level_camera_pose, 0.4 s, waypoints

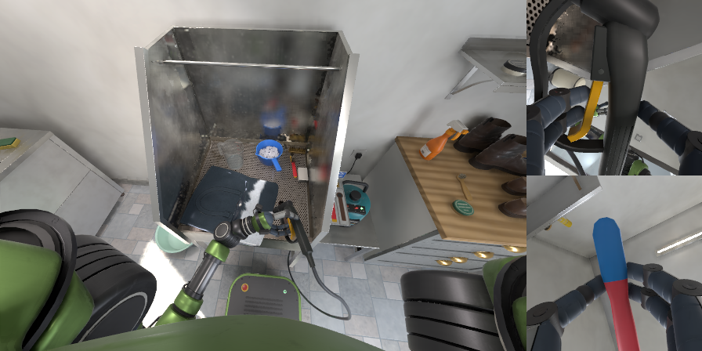R 681 711 -2, 16 -78 60, -93 -32 -16, 13, tips 0 -14 144, 12 17 146, -12 15 146. L 105 624 227, 94 32 12, 28 -92 26, 46, tips 0 30 144, 12 -31 146, -12 -36 146. Base. Head 5 55. Camera 1651, 0 82 57, 100 0 0
R670678249516422560407468484013t500500500i500500500m500500500 L526656307594532512528408526046t500500500i500500500m500500500 B500500500 E500500

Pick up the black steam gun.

R670678249516422560407468484000t500516493i500483493m500486494 L524655296593535512528411537032t500474492i500525493m500522494 E499500
